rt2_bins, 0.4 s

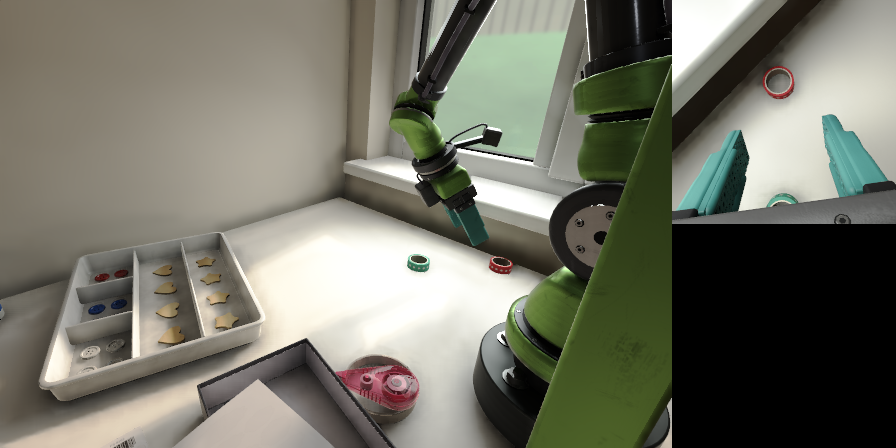R 210 -175 829, -33 -43 -84, -79 61 1, 62. Camera -28 367 1075, 66 -63 -41, -68 -73 2

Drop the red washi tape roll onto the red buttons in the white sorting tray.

0 107 100 102 115 139 157 86
